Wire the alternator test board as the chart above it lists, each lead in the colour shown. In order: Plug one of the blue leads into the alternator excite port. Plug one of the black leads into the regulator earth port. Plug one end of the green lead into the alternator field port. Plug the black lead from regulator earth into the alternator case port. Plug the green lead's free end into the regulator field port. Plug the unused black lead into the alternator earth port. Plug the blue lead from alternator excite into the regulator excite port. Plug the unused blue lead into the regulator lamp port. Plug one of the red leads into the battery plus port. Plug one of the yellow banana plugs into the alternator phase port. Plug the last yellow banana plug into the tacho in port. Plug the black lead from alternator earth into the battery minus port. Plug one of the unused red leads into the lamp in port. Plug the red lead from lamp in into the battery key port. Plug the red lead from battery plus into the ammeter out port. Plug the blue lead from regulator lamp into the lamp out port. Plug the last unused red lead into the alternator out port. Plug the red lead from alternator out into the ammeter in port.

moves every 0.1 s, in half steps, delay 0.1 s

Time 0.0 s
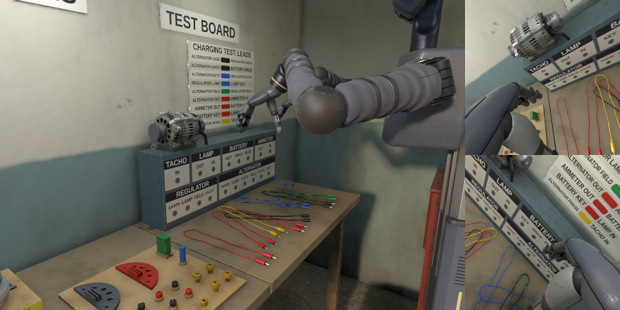C512 R561534569500600500408500538096t515488623i521606624m504606625r487607622l472604602e638498620 L522529485500600500592500462096t515512623i521394624m504394625r487393622l472396602e543509400

hold
B501500496
B503500486
B505500471
R501500504 B508500456
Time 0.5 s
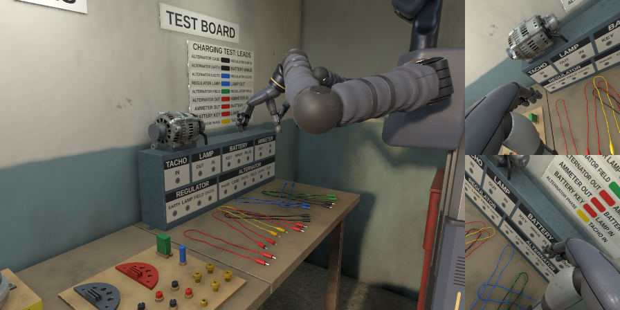C512 R564534572500600500409500542096t515488623i521606624m504606625r487607622l472604602e642498621 L522529490500600500591500458096t515512623i521394624m504394625r487393622l472396602e539509405

L500500507 B510499445
B512499436
B513499430
R503500500 B514499426
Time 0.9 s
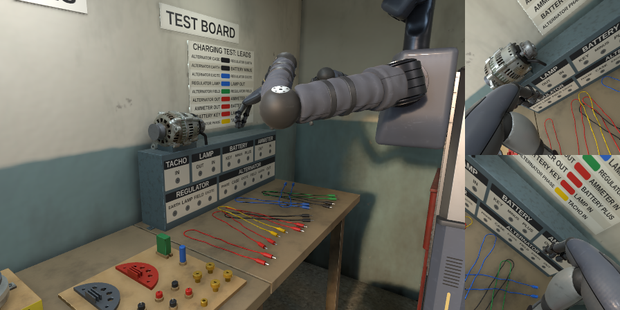C512 R578534590500600500419500558096t515488623i521606624m504606625r487607622l472604602e664498623 L521529518500600500582500442096t515512623i521394624m504394625r487393622l472396602e522509430

B514499426
B514499428
B513499434
R500500500 B511499442
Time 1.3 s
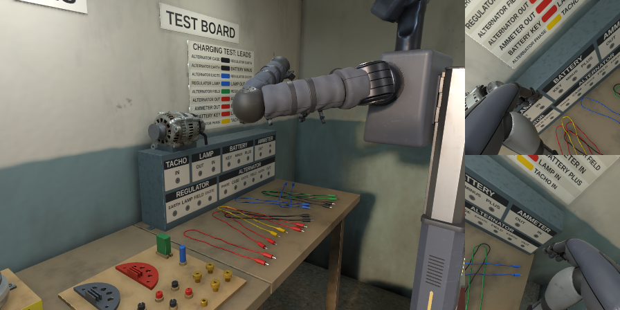C512 R598534607500600500433500574096t515488623i521606624m504606625r487607622l472604602e689498620 L527529548500600500567500426096t515512623i521394624m504394625r487393622l472396602e509509462

B508499453
B506500465
R499498496 B504500479
R497498495 L499500496
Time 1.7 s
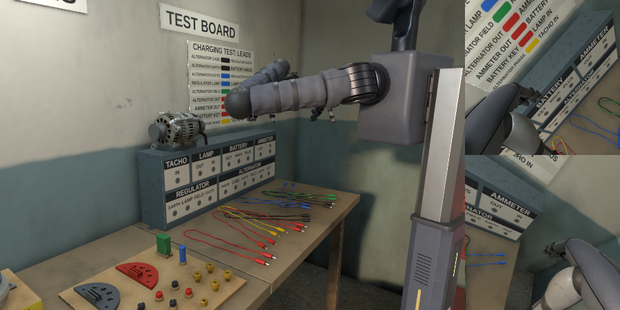C512 R610534614500600500441500581096t515488623i521606624m504606625r487607622l472604602e701498617 L533529563500600500559500419096t515512623i521394624m504394625r487393622l472396602e505509479

L497500495
hold
hold
hold
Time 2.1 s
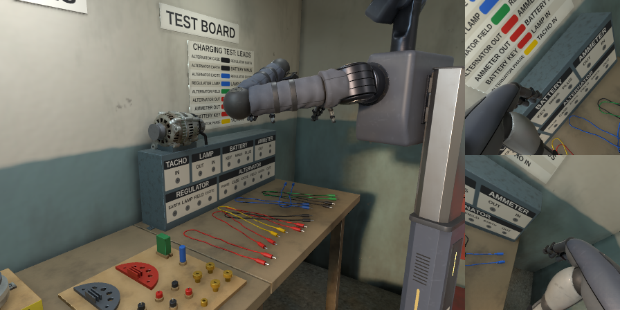C512 R609534613500600500441500581096t515488623i521606624m504606625r487607622l472604602e701498617 L532529562500600500559500419096t515512623i521394624m504394625r487393622l472396602e505509479

hold
L501500502
hold
hold
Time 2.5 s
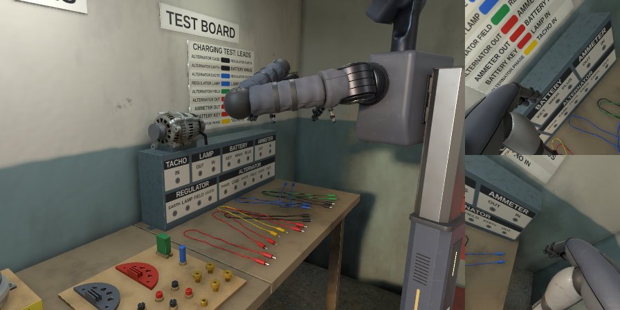C512 R609534613500600500441500581096t515488623i521606624m504606625r487607622l472604602e701498617 L532529563500600500559500419096t515512623i521394624m504394625r487393622l472396602e505509479

hold
hold
Li499500500m500510500r500504501
Li497500500m500534493r500524499l501512505
Li495500500m501554471r501558481l504543504
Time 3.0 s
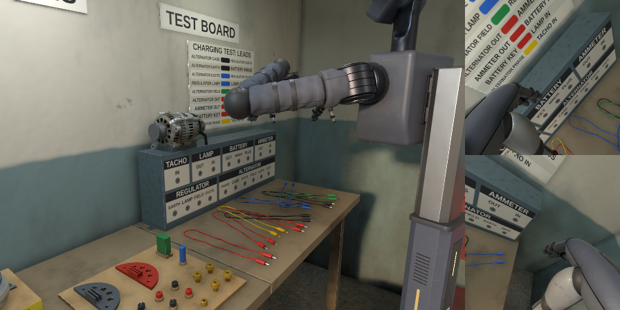C512 R609534613500600500441500581096t515488623i521606624m504606625r487607622l472604602e701498617 L532529563500600500559500419096t515512623i520394624m504401625r488397622l472396603e505509479

Li495500500m502547457r502558455l507562480
Lm502525463r502535452l505548456
Lm501507481r501509470l502520458
Lm500502493r501501490l500501479
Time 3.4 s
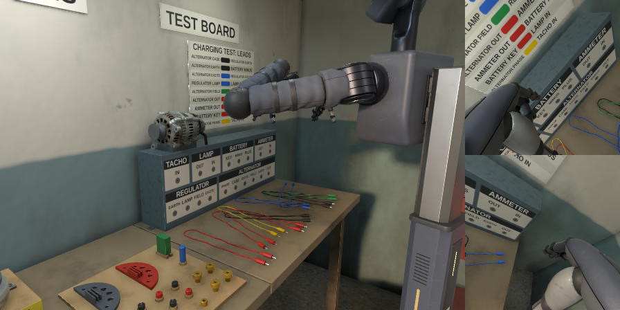C512 R609534613500600500441500581096t515488623i521606624m504606625r487607622l472604602e701498617 L532529563500600500559500419072t515512623i515395624m506456581r489460575l478463574e505509479

Lm500500495l501499495
Lr500499495l501499497
hold
Rm500497500 Lr500500498
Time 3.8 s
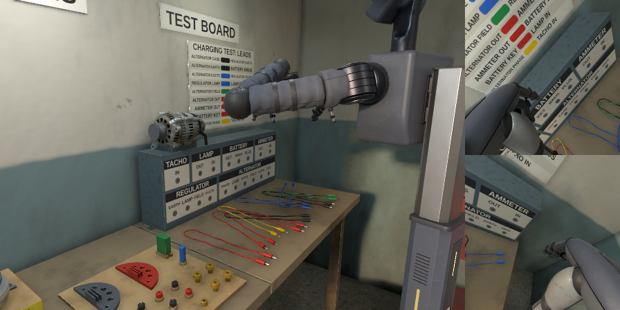C512 R609534613500600500441500581096t515488623i521606624m504606625r487607622l472604602e701498617 L532529563500600500559500419072t515512623i515395624m506456575r490460568l479461561e505509479

Ri498500500m500480498r500487501l500497502 Lr500500499l500500499
Ri496500500m500453483r500460494l502476507
Ri495500500m502445459r502440468l506444494
Rm503463455r503451451l507440464
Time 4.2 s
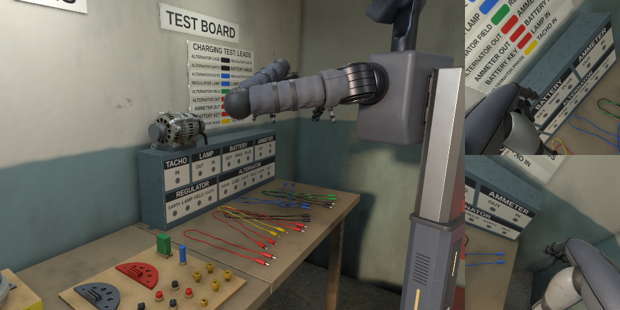C512 R609534613500600500441500581084t515488623i518605624m504568615r487575619l473587609e701498617 L532529563500600500559500419072t515512623i515395624m506456574r490460566l479461560e505509479

Ri498500500m502487469r502478455l504465454
Rr501496477l501493469
Rl500503489
Rr500500498l501500497
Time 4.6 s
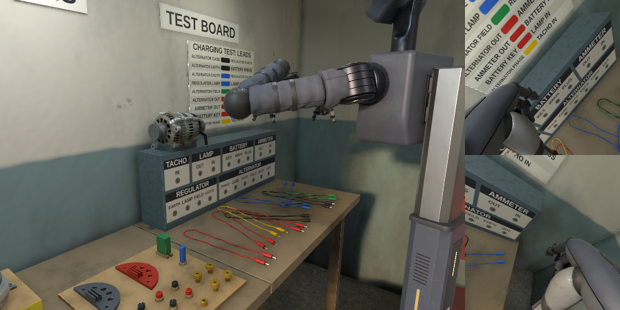C512 R609534613500600500441500581072t515488623i515605624m506544575r490540568l478539564e701498617 L532529563500600500559500419072t515512623i515395624m506456574r490460566l479461560e505509479

Rr500500498l501500498
Rl500500498
Rl500500498
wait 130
L502506503t500498501i500506502
L505514511502500499500t500489501i500516500
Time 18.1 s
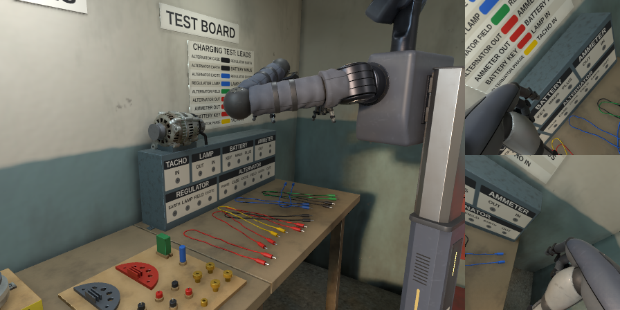C512 R609534613500600500441500581072t515488623i515606624m506544575r490540566l479539560e701498617 L532529563500600500559500419072t515512623i515395624m506456574r490460566l479461560e505509479

L510526522t500488501i500516498
L516536533502498496500t500487501i500511494
L522550546504498495500i501512483
L527560557504498495500i501511486
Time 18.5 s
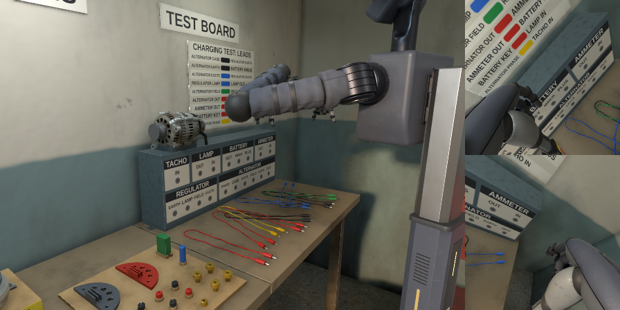C512 R609534613500600500441500581072t515488623i515606624m506544575r490540566l479539560e701498617 L535535568502600501559500419047t515497627i515415620m506456574r490460566l479461560e507514484

L531568562505498494500t500500497i501509491
L531572566505498494500t500495493i501509498
L532574568505498494500t501490485i501506499
L534574569505498494500t501489484i501506500
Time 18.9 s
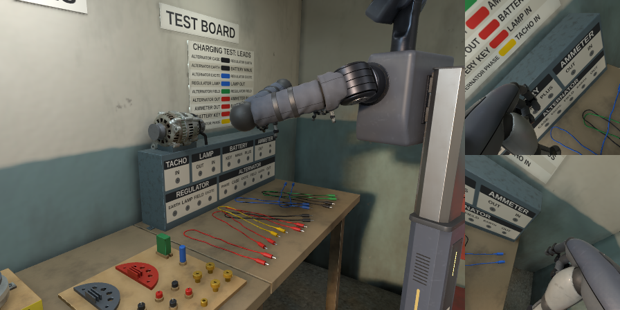C512 R609534613500600500441500581072t515488623i515606624m506544575r490540566l479539560e701498617 L542550582507600504560499420034t516492621i517429608m506456574r490460566l479461560e512523495

L532576568505498494500t500491489e532536546
L532576568507498495500t500491495
L532576568507498495500t501490499
L534576566505498494500t501497499
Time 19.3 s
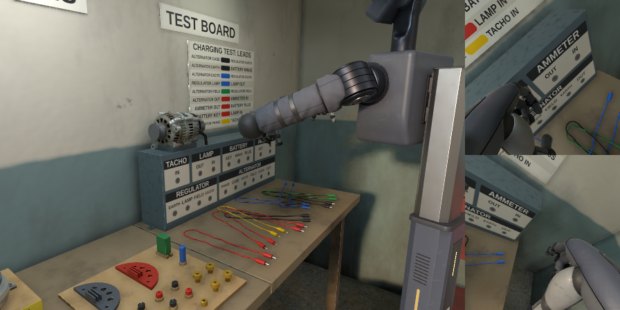C512 R609534613500600500441500581072t515488623i515606624m506544575r490540566l479539560e701498617 L549566597511599508561500421019t516479607i517433608m506456574r490460566l479461560e520531505

L531576566505498494500t501498500
L531576566507498495500t500498500
L532578563507498495500t499500500i500501499e549528542
L532578563507498495500t500498499i501504498m500500499r500500499l500500499
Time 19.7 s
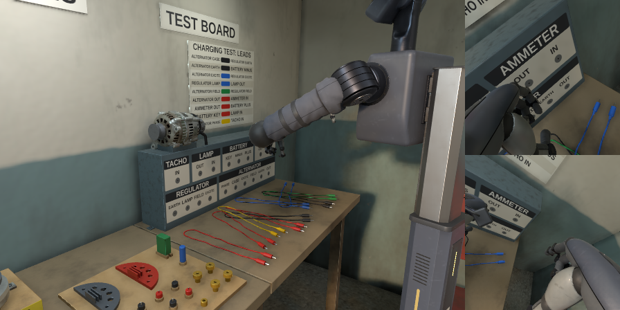C512 R609534613500600500441500581072t515488623i515606624m506544575r490540566l479539560e701498617 L556583611515598511562500422015t517474607i517433608m506456574r490460566l479461560e530539514

L529580563505498494500t500498500i500501500m500501500r500501500l501500500
L530582560505498494500t500497499i500502499m500500499r500500499
L528578554507498495500t500499500i499498501m500500501r500500501
L526574548507498495500
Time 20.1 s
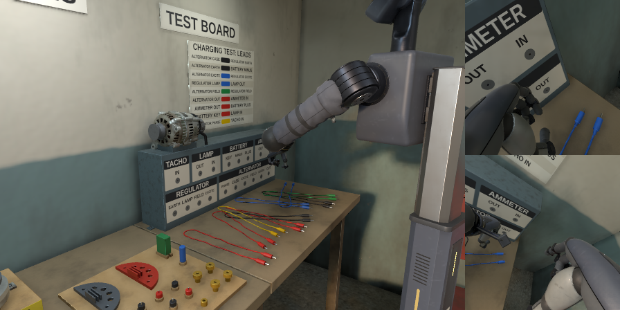C512 R609534613500600500442500581072t515488623i515606624m506544575r490540566l479539560e701498617 L563600625519597514563499422011t517472606i518435607m506457574r490460566l479461559e544544523

L519564538505498497500
L514550527503498498500e545502527
L509534516e528496519
L503520508e515494514
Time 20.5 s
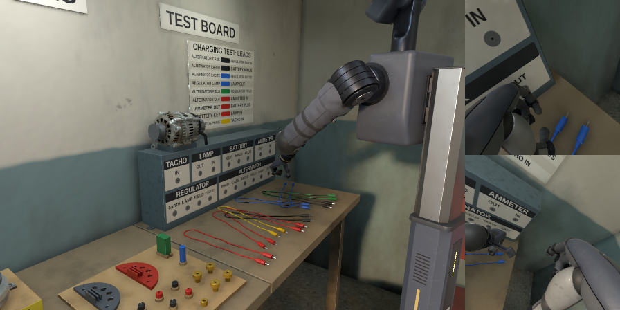C512 R609534613500600500441500581072t515488623i515606624m506544575r490540566l479539560e701498617 L567613632521596517563500423012t517472606i517433608m506457575r490460567l479461560e554545529

L500510503
hold
hold
L500498500
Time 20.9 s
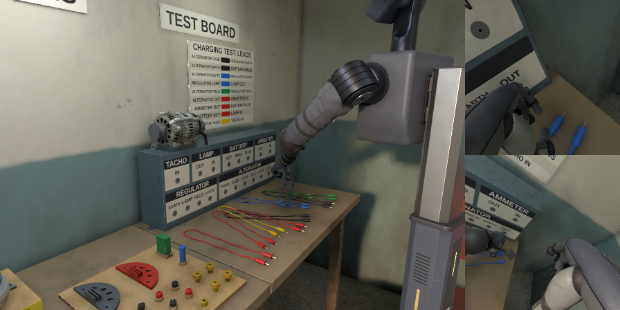C512 R609534613500600500441500581072t515488623i515606624m506544575r490540566l479539560e701498617 L568615633521596517564500423012t517472606i517433608m506457575r490460567l479461560e555545530

L500500500
L504512502e506496508
L505524504e515492514
L507532507e526496516
L509534506500498500500e535502515
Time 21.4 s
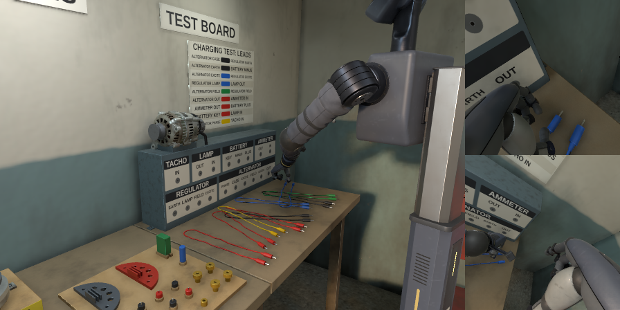C512 R609534613500600500442500581072t515488623i515606624m506544575r490540566l479539560e701498617 L569619634521596517564500423012t517472606i517433608m506457575r490460567l479461560e558544532

L509532506e540502511
L508528504
L504520502
L502516499
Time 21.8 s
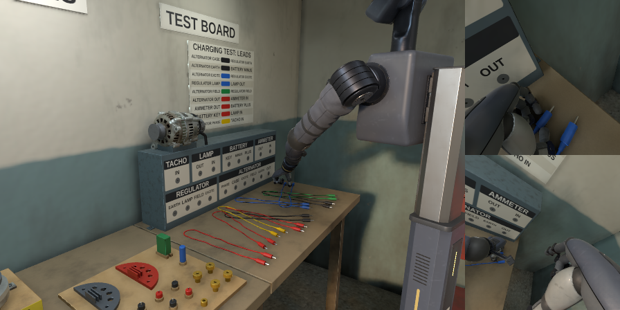C512 R610534613500600500441500581072t515488623i515606624m506544575r490540566l479539560e701498617 L570624635521596518564500423012t517472605i517434607m506457575r490460567l479461560e565544535

L502516499
Lt501501502
hold
Lt501502502
Lt500498502i500503501
L502508499t500496502i500504501
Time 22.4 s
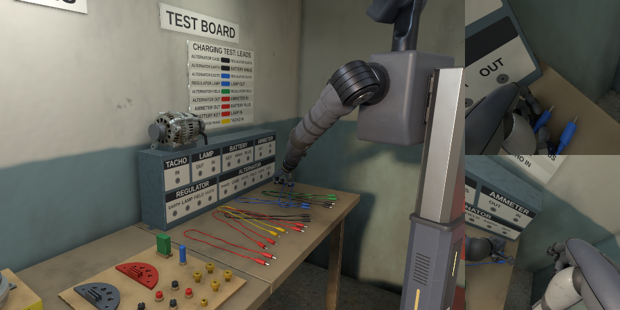C512 R610534613500600500441500581072t515488623i515606624m506544575r490540566l479539560e701498617 L570624635521596518564500423012t517472605i517434607m506457575r490460567l479461560e566544535

L502502499
L499502498t501497501i501505500
Li501505500
Lt501498500i501505500
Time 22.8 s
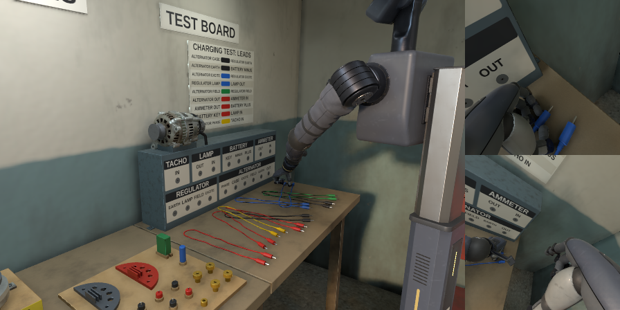C512 R610534613500600500442500581072t515488623i515606624m506544575r490540566l479539560e701498617 L570624635521596517564500423006t517468606i518438608m506457575r490460567l479461560e565544534

Lt500498498i500504498m500500499r500500499
Lt501487493i502513492m500500497r500500497l500500498
Lt503478486i505520485l500500497
Lt503478487i504520486m500500497r500500497
